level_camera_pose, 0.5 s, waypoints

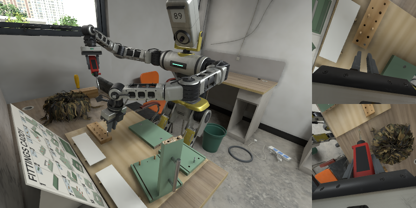R -375 231 969, 8 99 -14, -86 0 -52, 42. L -189 440 626, -21 97 14, 55 0 84, 17. Base. Camera 533, 3 43 90, 100 -6 0
R406558492508599486414500448042 L453610407479597514555500584017 B500500500

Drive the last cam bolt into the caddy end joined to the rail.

R406557492508599486414500448032 L446613410478597514554500584017
